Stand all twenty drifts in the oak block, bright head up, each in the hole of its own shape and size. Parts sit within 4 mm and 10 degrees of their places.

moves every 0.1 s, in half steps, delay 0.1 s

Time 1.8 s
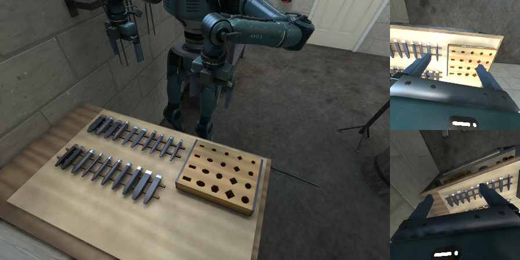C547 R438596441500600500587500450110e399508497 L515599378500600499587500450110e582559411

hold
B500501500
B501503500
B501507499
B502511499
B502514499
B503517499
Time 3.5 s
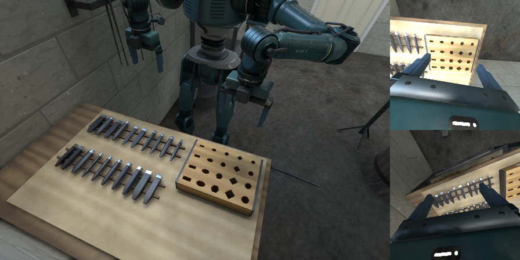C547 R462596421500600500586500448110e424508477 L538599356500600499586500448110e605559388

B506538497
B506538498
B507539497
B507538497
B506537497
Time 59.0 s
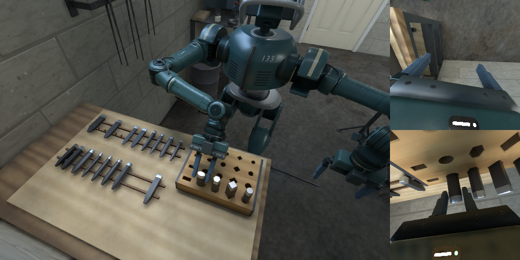C547 R509639329474571435593500462033e471599420 L612639321499600500584500446110e673601363

hold
R500494500
R500484500
R500468500
R500452500
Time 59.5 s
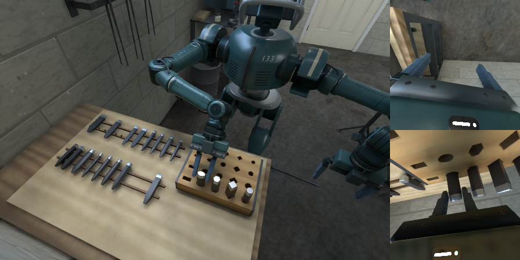C547 R509637329474571435593500462033e471599420 L612639321500600500584500446110e673601363

R490448510498506494500
R468460527494516485500
R445470544489528473500e453512544
R428482558486538466500
R415492567482546459500
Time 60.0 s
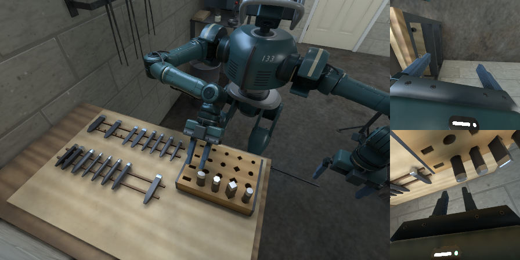C547 R502626334474572435587488452033e466596425 L612638321499600500584500446110e673600363

R405500577480552453500
R396506582480556449500
R398510584479560444500
R396512585477564441500
R395516584477566441500
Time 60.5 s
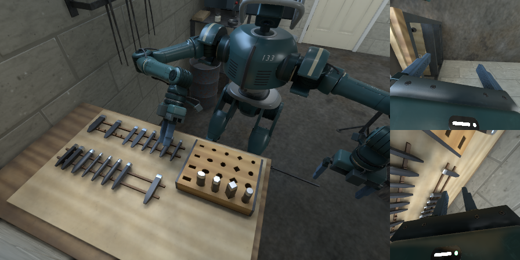C547 R476626355474572435538446425033e449605452 L612639321499600500584500446110e673600363

R391518586476568439500
R394520586474568438500
R396522585474568438500
R391522586474570438500
R395524584476566439500
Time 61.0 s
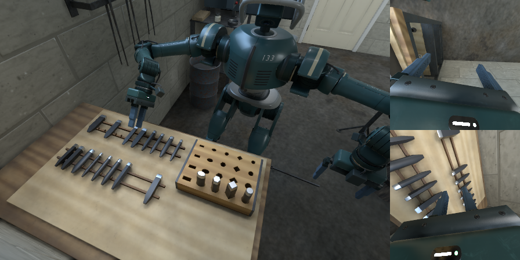C547 R446631379475572435454432443033e445610486 L612639321499600500584500446110e673600363

R396526585475564442500
R398526584477562445500
R399528583478558447500
R405528577479554451500
R411530572482548456500
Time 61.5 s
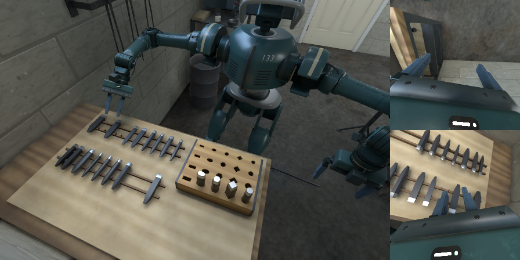C547 R418638402475571435406467500033e451603511 L612639321499600500584500446110e673600363

R423530562485540464500
R437528550490534471500
R459526533492522481500
R483526514
R498518504
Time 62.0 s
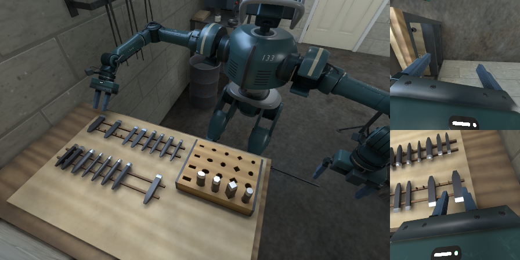C547 R399646417474571434407500537033e453600516 L612639321499600500584500446110e673600363

R503508501502500499500
R500502500
hold
hold
hold
